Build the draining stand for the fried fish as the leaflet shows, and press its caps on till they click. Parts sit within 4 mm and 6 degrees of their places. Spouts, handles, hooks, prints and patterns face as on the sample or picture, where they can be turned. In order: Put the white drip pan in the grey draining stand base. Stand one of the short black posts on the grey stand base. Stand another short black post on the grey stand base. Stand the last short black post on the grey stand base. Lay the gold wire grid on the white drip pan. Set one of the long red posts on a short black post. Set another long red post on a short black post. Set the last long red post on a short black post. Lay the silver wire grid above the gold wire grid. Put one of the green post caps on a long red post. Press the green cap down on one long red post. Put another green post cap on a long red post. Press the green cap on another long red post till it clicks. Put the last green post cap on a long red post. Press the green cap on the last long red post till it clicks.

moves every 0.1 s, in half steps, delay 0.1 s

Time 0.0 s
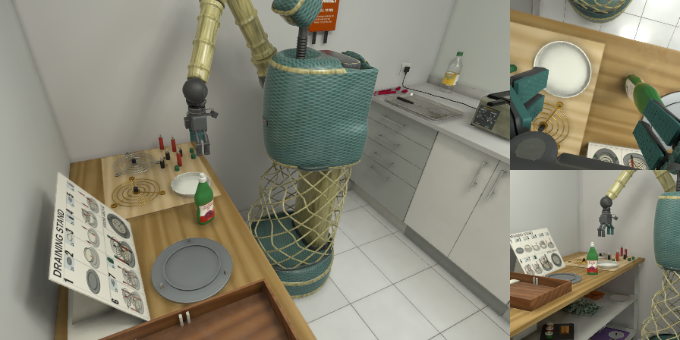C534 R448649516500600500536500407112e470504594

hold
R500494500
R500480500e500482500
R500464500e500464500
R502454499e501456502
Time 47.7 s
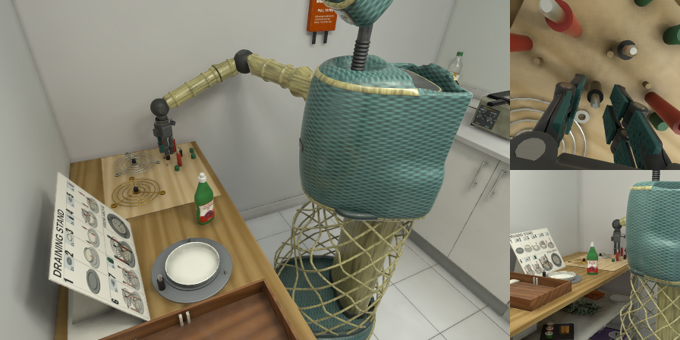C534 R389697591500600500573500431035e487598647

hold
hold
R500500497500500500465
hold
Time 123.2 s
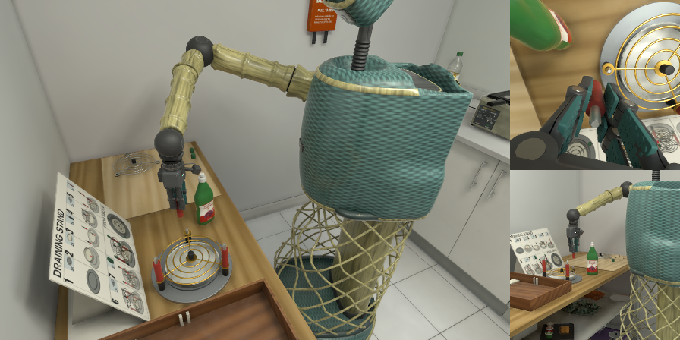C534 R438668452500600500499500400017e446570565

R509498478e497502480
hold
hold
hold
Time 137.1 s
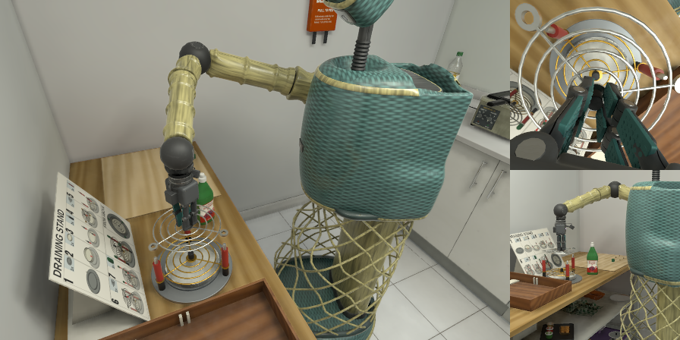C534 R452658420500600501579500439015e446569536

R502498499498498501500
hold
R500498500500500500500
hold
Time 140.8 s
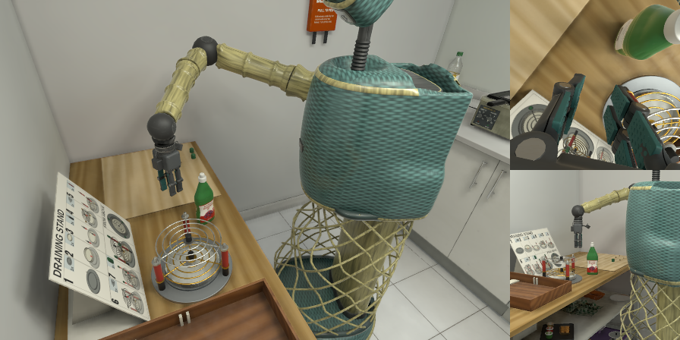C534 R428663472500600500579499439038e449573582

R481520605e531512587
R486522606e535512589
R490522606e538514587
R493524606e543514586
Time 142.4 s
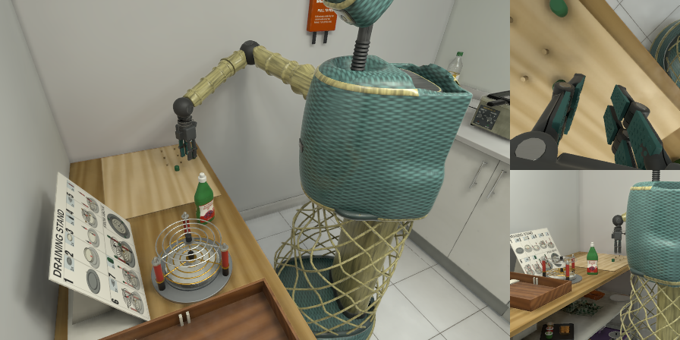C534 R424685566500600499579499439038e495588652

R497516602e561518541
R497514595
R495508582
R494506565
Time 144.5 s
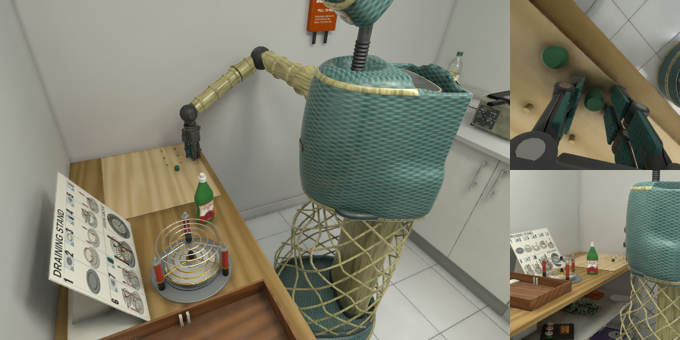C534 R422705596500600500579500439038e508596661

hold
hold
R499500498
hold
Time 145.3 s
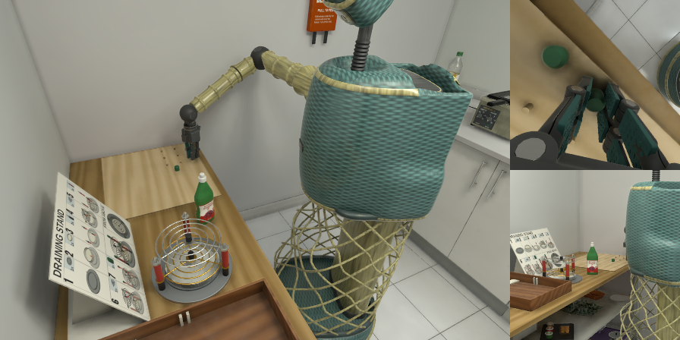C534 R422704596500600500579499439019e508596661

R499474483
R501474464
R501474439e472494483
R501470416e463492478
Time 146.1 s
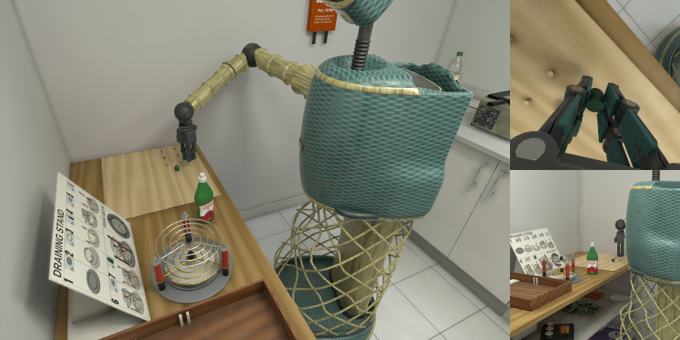C534 R422692569500600500579500439019e497591654

R502470393e438482449
R502470390e438480444
R503474392e438480439
R505474391e440486438
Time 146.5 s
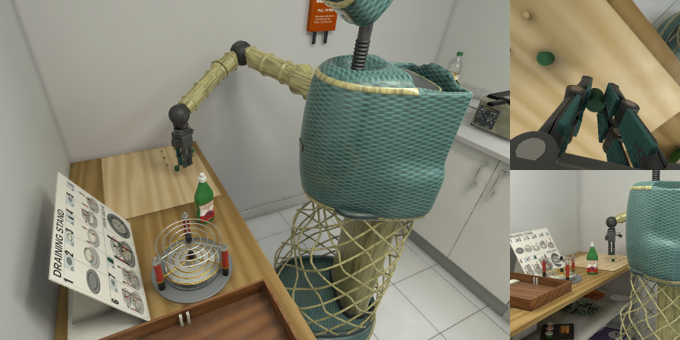C534 R423686546500600500579500439019e483587643

R502472390e440482430
R502474390e440482425
R503476392e446488428
R506476392e447488424
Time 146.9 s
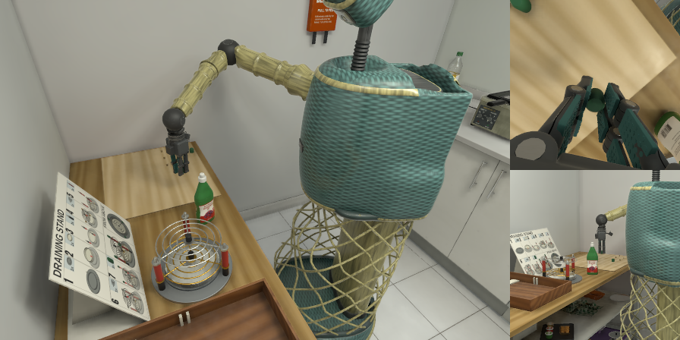C534 R423680522501600500579500439019e470583627

R506480392e449486416
R504480389e452486414
R504478389e456490415
R506478392e460490415
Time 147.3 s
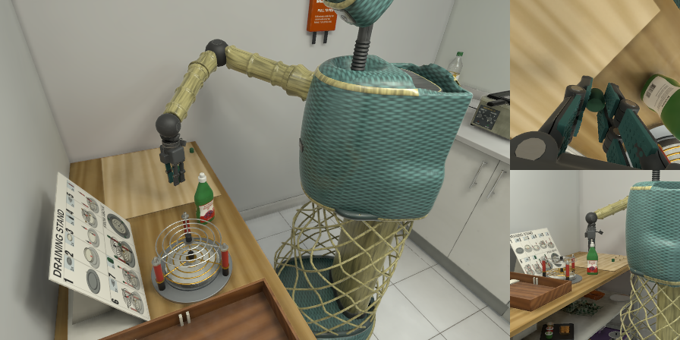C534 R425675498501600500579500439019e458580608

R504480394e463492412
R505482391e467494410
R505482391e470494405
R505482391e475494404
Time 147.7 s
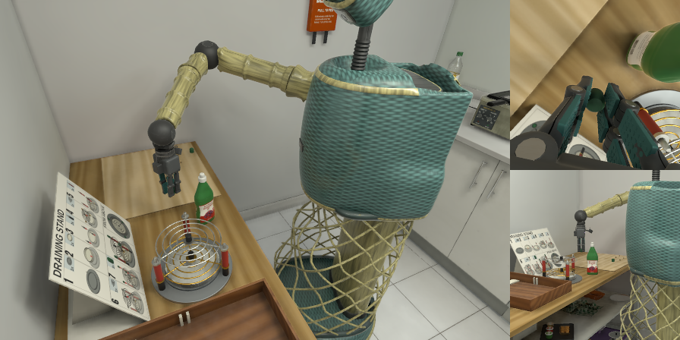C534 R426671474501600500579500439019e450578588

R505480391e479496406
R506480392e483496405
R504480394e487494404
R505478391e491498402
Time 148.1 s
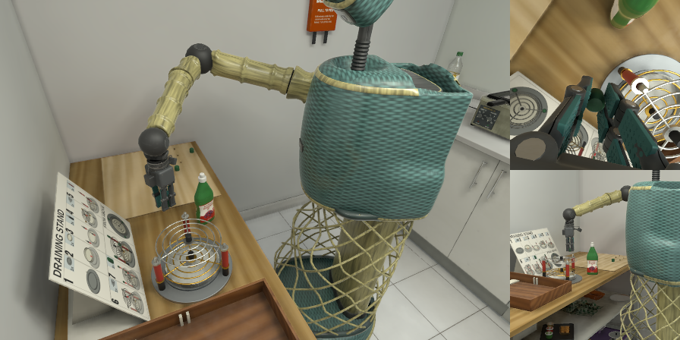C534 R427667450501600501579500439019e445577566

R505478391e495498401
R504480394e499500403
R504478394e503502402
R504480394e507502404
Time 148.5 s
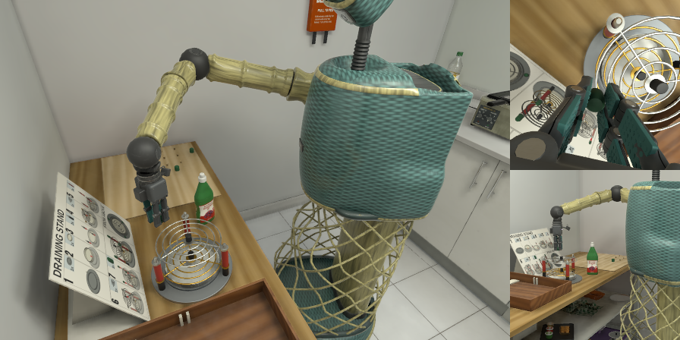C534 R427662426501600501579499439019e443576543

R504482399e511502409
R504484409e513506418
R503490428e513504435
R502494446e511504449
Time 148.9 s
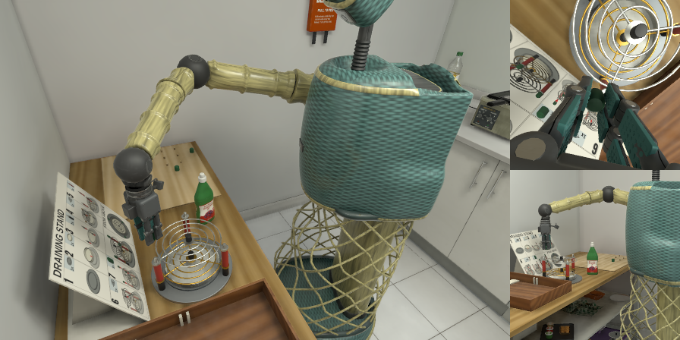C534 R428659405501600501579499439019e446578522

R502496463e507506467
R500498477
R499498488
R502500496498500501500
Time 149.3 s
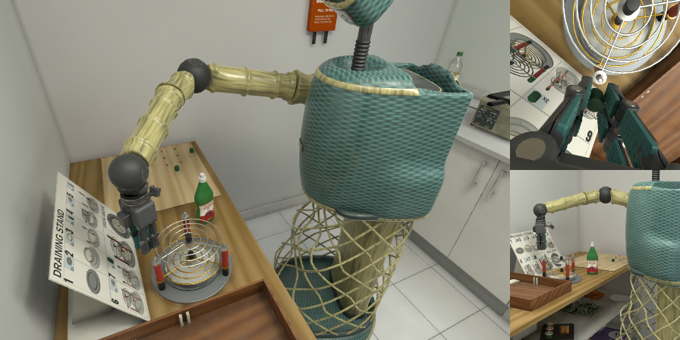C534 R428658397501600500579500439019e448578513

R501500502
hold
hold
hold
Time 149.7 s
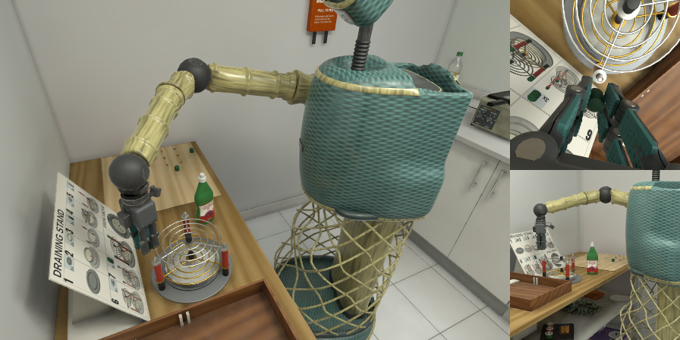C534 R428658397500600500579500439019e448578513

R500500500
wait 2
R505508504
R509520506
R513532508
R514542509e495518504
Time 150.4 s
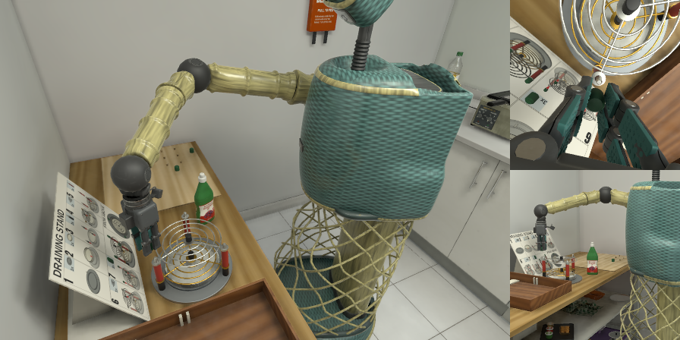C534 R429660398500600500579500439019e447579514

R511544504e494528499
R504536502e496524498
R500532500501500502500e499516496
R500530500e499516496
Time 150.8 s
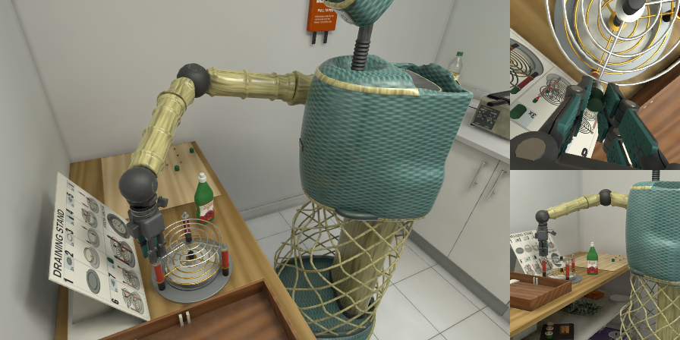C534 R431669399500600500579500439019e447583514

R501526502
R500518500
R500512500
hold
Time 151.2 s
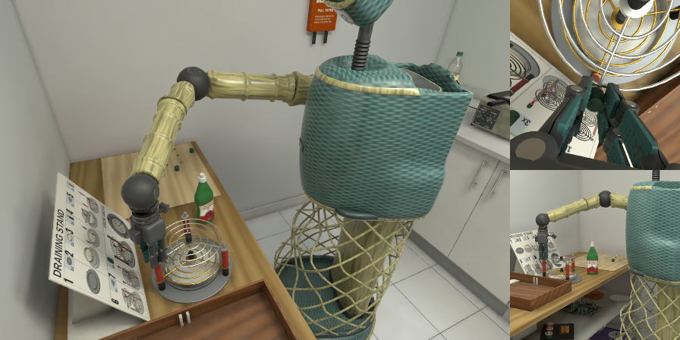C534 R431673399500600500579500439019e446586514

hold
R501508502
R501504502500500500513
hold
hold
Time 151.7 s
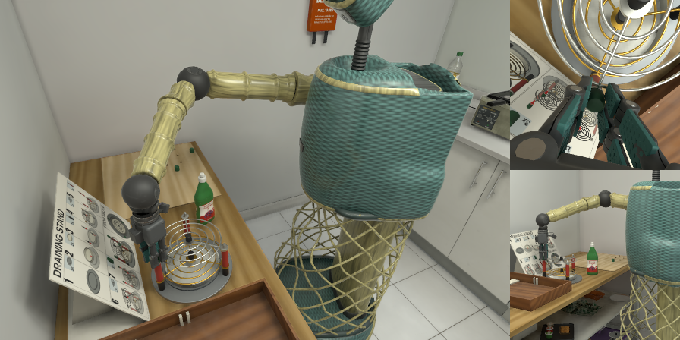C534 R432674399500600500579500439026e446585514

hold
R500496500
R499490498
R499480498
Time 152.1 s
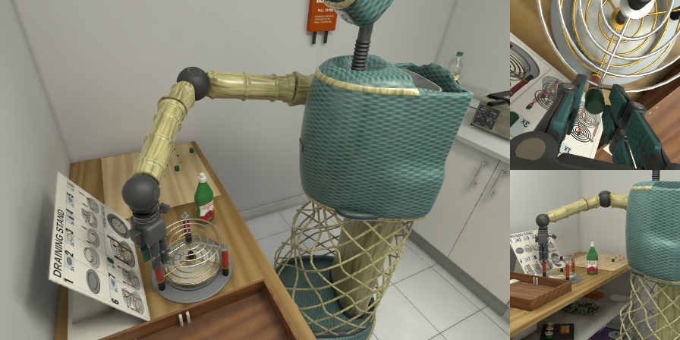C534 R432674399500600500579500439032e446585514

R500468500
R501462502e500486507
R500470500e500494503
R500482500e501492502
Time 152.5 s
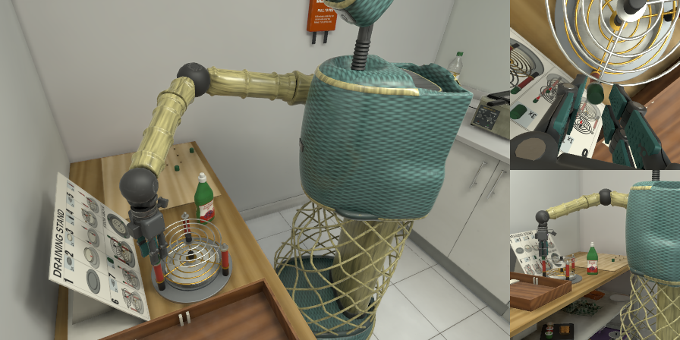C534 R431667399500600500579500439032e447582514

hold
R502496499
R500498500499500498468
hold
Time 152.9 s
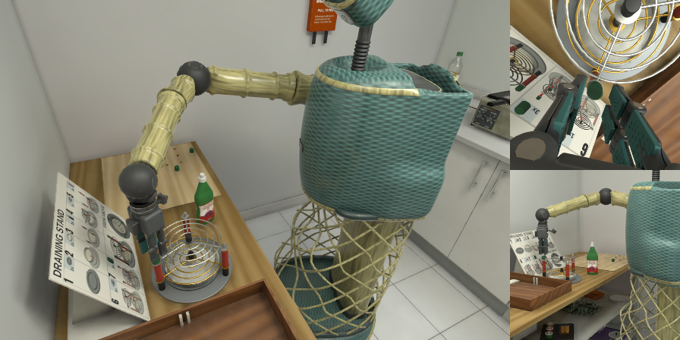C534 R432665399500600500579500439032e447581515

hold
hold
hold
R500506500
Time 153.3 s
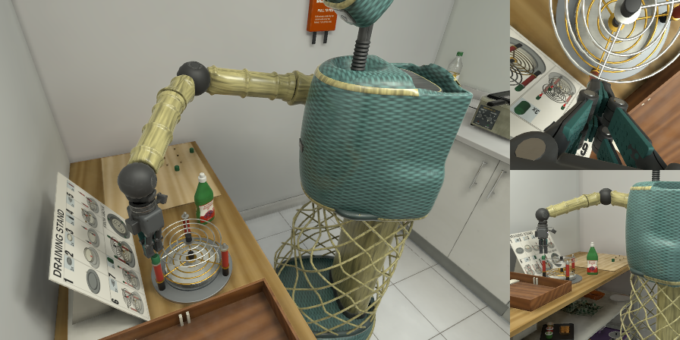C534 R431665399500600500579499439000e447581515

R500514500
R500522500
R500526500
R501526502
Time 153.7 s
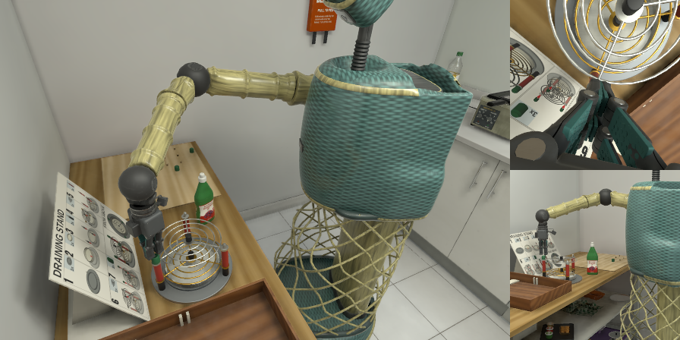C534 R431668399500600499579499439000e447583515

R501530502e498518497
R500536500e498522497
R500542500502500499500e498524494
hold
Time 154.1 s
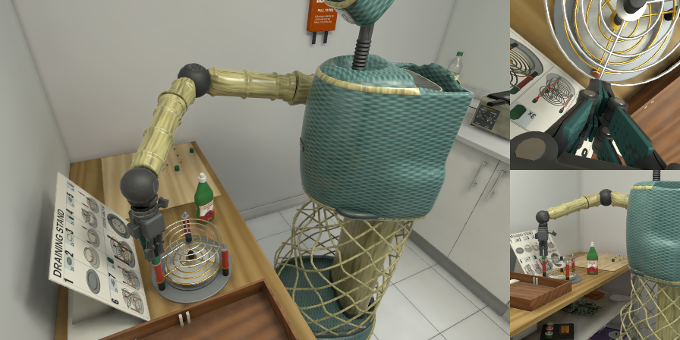C534 R431669399500600499579500439000e447583514

hold
R500546500
R500550500
hold
hold
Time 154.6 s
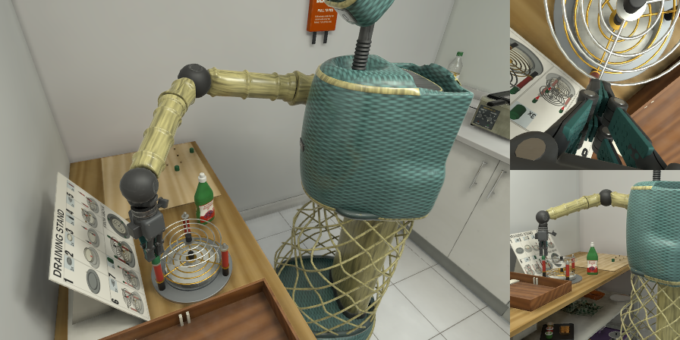C534 R431669399500600499579500439000e447584514

R500540500
R501526502
R501502502e500498503
R501474504502500499532e500486507
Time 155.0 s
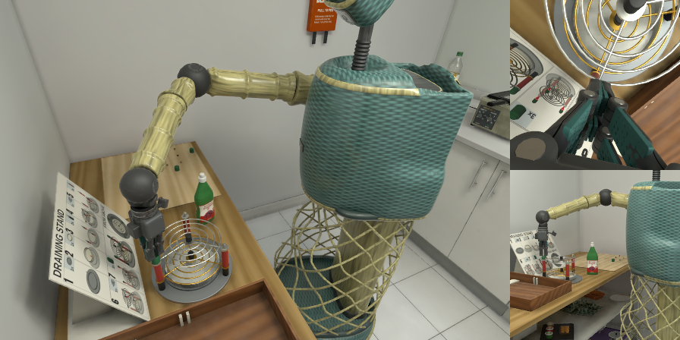C534 R431669399500600499579500439000e447583514

R499452521e498472524
R497444542e494468542
R495456569e492466572
R492470592e490470593
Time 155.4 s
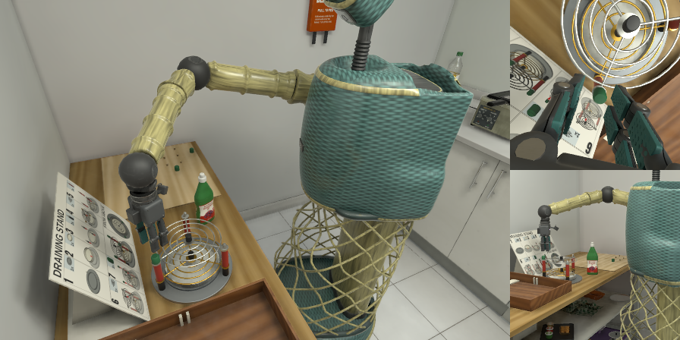C534 R431659405500600500579500439038e446578520

R490480606e491476604
R492488609e494484605
R492496609e499488604
R492502612e503492606
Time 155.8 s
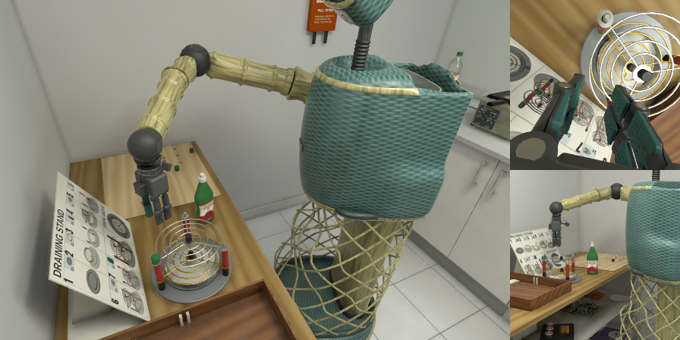C534 R429655428500600499579500439038e444573542

R490506613e506498604
R492508612e510500603
R494512610e514502598
R492514609e518504599
